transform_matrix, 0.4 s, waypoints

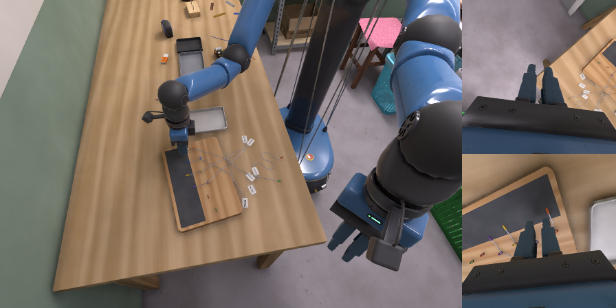R 658 -253 63, 7 -1 -100, -82 -56 -5, 14. L 816 216 331, 28 0 -96, -24 -97 -7, 14. Camera 976 100 739, -47 -25 -85, -48 88 0
right matrix: 0.561 -0.825 0.072 0.658 -0.827 -0.563 -0.008 -0.253 0.047 -0.055 -0.997 0.063; gripper: 0.014
left matrix: 0.929 -0.242 0.279 0.816 -0.252 -0.968 -0.003 0.216 0.271 -0.067 -0.960 0.331; gripper: 0.014

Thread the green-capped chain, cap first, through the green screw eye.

right matrix: -0.180 -0.981 0.070 0.652 -0.983 0.178 -0.036 -0.179 0.023 -0.075 -0.997 0.079
left matrix: 0.929 -0.242 0.279 0.816 -0.251 -0.968 -0.004 0.216 0.271 -0.067 -0.960 0.331
